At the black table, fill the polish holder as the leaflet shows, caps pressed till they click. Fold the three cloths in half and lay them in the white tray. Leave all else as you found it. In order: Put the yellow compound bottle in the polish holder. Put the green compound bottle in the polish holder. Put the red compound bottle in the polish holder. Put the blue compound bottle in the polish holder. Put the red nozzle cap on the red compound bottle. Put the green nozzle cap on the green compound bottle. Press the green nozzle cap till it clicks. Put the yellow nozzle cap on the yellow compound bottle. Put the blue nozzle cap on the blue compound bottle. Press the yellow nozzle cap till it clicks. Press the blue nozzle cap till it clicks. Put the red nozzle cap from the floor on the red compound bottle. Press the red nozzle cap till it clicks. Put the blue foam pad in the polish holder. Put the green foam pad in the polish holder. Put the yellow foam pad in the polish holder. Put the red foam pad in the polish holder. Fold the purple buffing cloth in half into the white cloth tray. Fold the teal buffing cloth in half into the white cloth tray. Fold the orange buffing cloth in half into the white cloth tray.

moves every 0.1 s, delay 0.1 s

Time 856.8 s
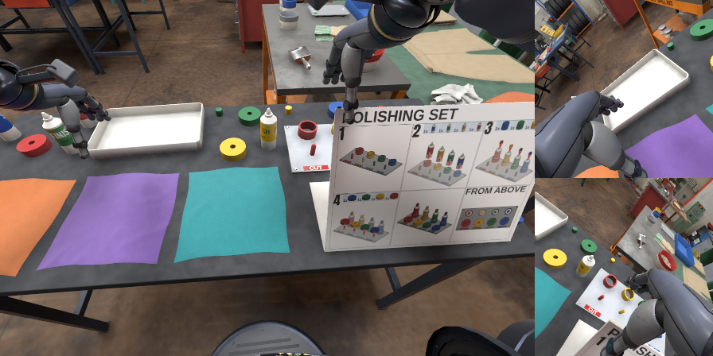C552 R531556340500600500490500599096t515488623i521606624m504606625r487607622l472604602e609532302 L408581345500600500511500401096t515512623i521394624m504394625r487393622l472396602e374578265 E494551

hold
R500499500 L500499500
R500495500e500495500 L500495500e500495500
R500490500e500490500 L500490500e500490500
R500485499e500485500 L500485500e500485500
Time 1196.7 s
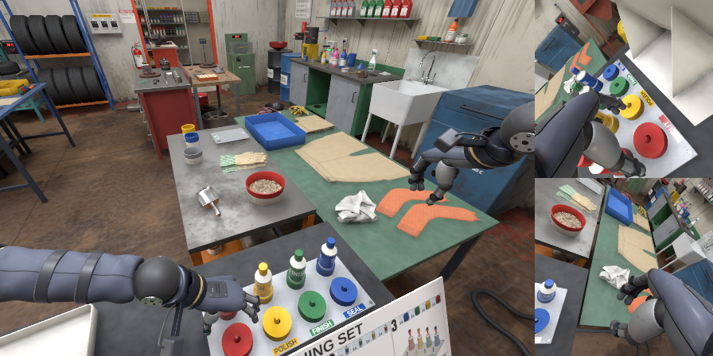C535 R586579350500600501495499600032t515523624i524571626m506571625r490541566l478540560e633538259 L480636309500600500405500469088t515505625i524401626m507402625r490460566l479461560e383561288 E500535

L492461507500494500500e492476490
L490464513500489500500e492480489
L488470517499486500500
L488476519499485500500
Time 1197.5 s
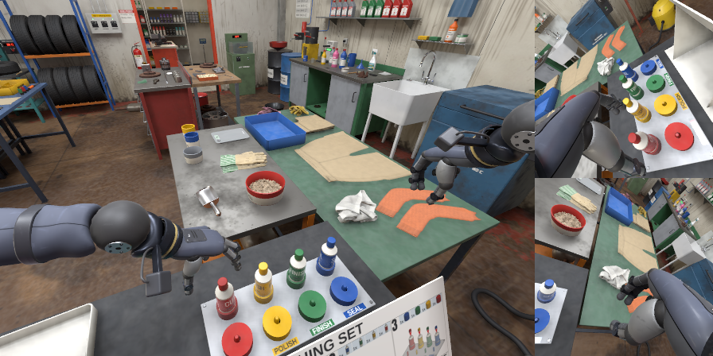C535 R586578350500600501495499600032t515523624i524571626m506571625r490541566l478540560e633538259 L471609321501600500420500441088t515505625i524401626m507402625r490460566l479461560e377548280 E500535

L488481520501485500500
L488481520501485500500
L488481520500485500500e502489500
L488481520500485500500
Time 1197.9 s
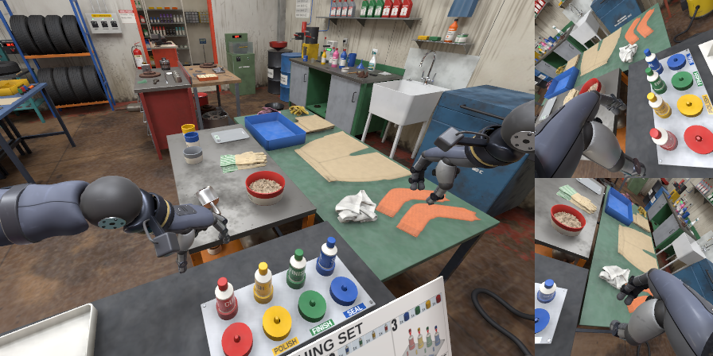C535 R586578350500600501495499600032t515523624i524571626m506571625r490541566l478540560e633538259 L466600329500600500435500424088t515505625i524401626m507402625r490460566l479461560e376545279 E500535

L489482519500486500500
L491484516500488501500
L493488512500491501500
L495492509500493500500
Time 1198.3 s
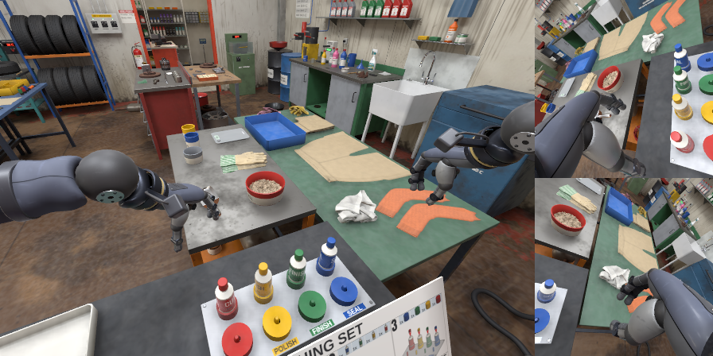C535 R586579350500600501495499600032t515523624i524571626m506571625r490541566l478540560e633538259 L461593337500600500452500412088t515505625i524401626m507402625r490460566l479461560e377541279 E500535

L497495505
hold
hold
hold
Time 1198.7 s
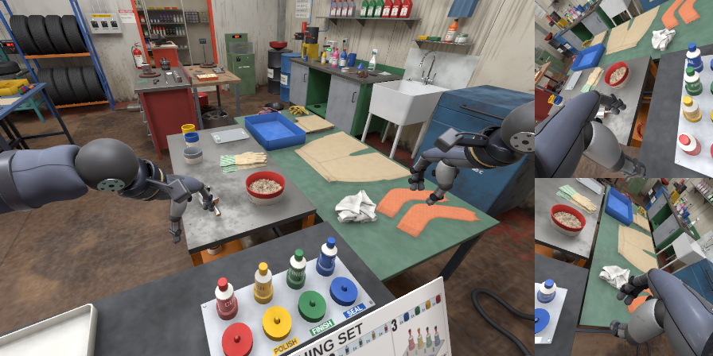C535 R586579350500600501495499600032t515523624i524571626m506571625r490541566l478540560e633538259 L460591340500600500458500409088t515505625i524401626m507402625r490460566l479461560e378540279 E500535

B499500498
B496500491
B491500480
B487500468
R502499496 L502499497 B482501458
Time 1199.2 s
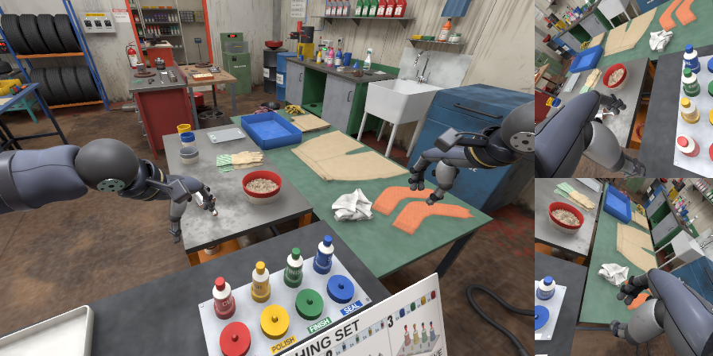C535 R586579350500600500495500600032t515523624i524571626m506571625r490541566l478540560e633538258 L460591340500600500458500409088t515505625i524401626m507402625r490460566l479461560e378540279 E500535

B478501449
R502500498 L502499498 B475501442
L501499499 B473502436
R500499499 B470502429
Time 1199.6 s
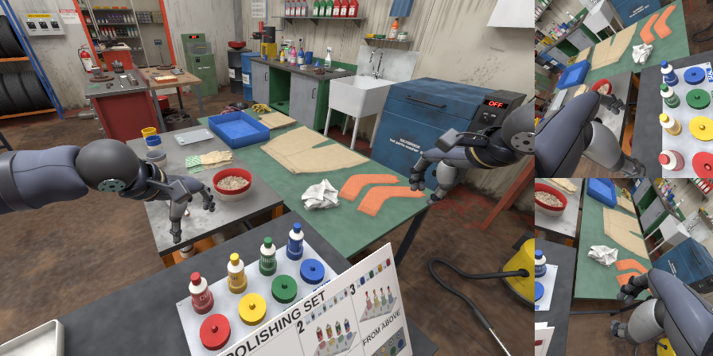C535 R586579350500600501495499600032t515523624i524571626m506571625r490541566l478540560e633538258 L460591340500600500458500409088t515505625i524401626m507402625r490460566l479461560e378540279 E500535

B467502426
B466502424
L500499498 B466503420
B466503419
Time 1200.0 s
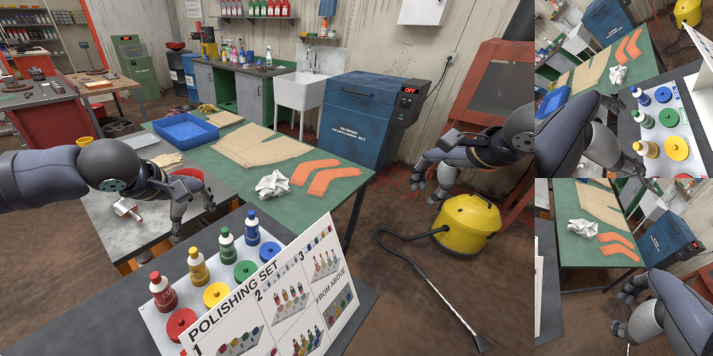C535 R586579349500600501495499600032t515523624i524571626m506571625r490541566l478540560e633538258 L460591340500600500458500409088t515505625i524401626m507402625r490460566l479461560e378540280 E500535

R500500500 B466503423
B467502427
B469502430
B472502434
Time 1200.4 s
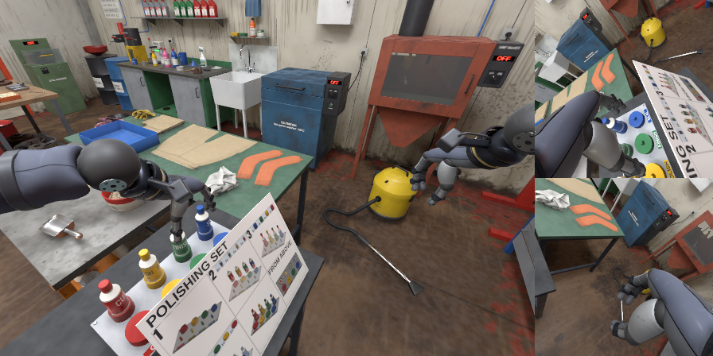C535 R586579349499600501495499600032t515523624i524571626m506571625r490541566l478540560e633539258 L460591340500600500458500409088t515505625i524401626m507402625r490460566l479461560e378540280 E500535

R498500500 B474502441
B478501450
B482501459
R498500502 L497501501 B486501467
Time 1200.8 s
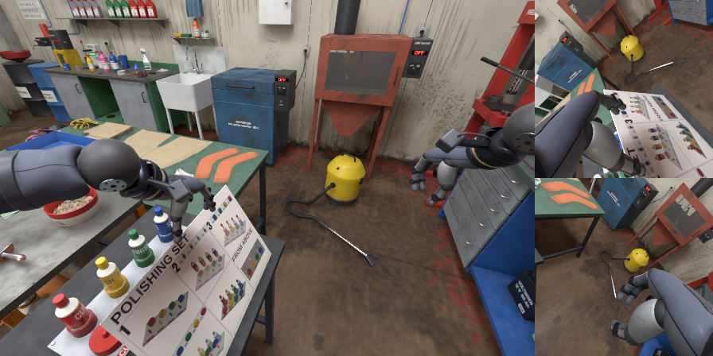C535 R586579350499600501495499600032t515523624i524571626m506571625r490541566l478540560e633539259 L460591340500600500458500409088t515505625i524401626m507402625r490460566l479461560e378540280 E500535

L497501501 B490501477
R498500502 B495501488
R498500502 B496501496
B490501500
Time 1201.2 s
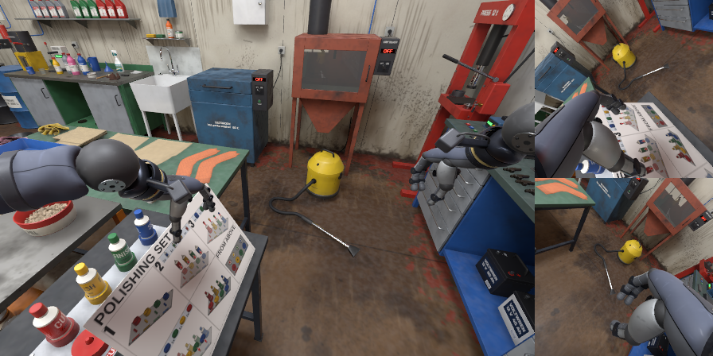C535 R586579350500600501495499600032t515523624i524571626m506571625r490541566l478540560e633539259 L460591340500600500458500409088t515505625i524401626m507402625r490460566l479461560e378541280 E500535

L499500500 B478501500
B466501501
B456500503
B448500504
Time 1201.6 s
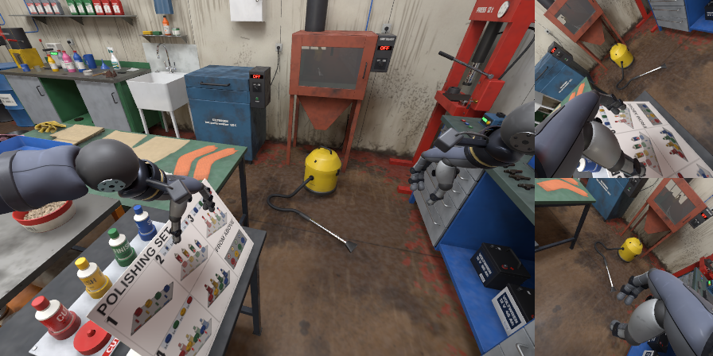C536 R586579349500600500495500600032t515523624i524571626m506571625r490541566l478540560e633538256 L460591339500600499458499409088t515505625i524401626m507402625r490460566l479461560e378540277 E500535

B441500503
B437500502
B435500502
B434500501
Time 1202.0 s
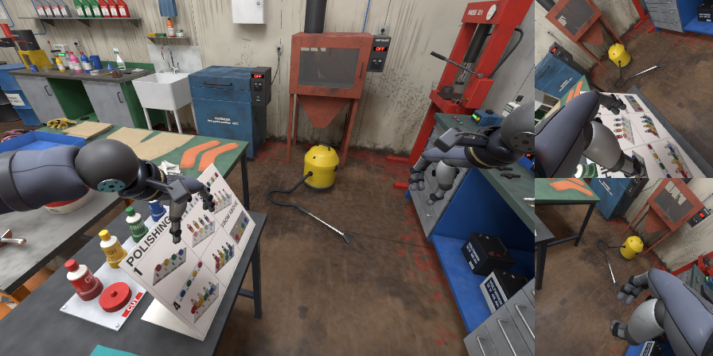C535 R586579350500600501495499600032t515523624i524571626m506571625r490541566l478540560e633538259 L460591340500600500458500409088t515505625i524401626m507402625r490460566l479461560e378541279 E500535

B435500501
B439500501
B446500502
B454499502
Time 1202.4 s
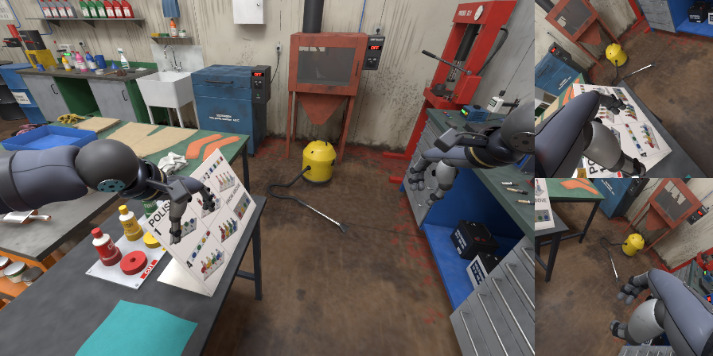C535 R586579350500600501495499600032t515523624i524571626m506571625r490541566l478540560e633538260 L460590340500600500458500409088t515505625i524401626m507402625r490460566l479461560e378541280 E500535

B464499501
B474500499
B485500498
B495500501
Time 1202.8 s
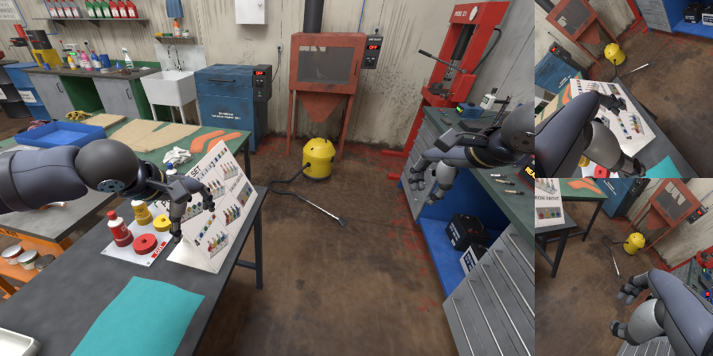C535 R586578350500600501495499600032t515523624i524571626m506571625r490541566l478540560e633538260 L460591340500600500458500409088t515505625i524401626m507402625r490460566l479461560e378541280 E500535

B502500506
L499502504500500500500 B504500513
B504500520
R498499499 L498500499 B504500528
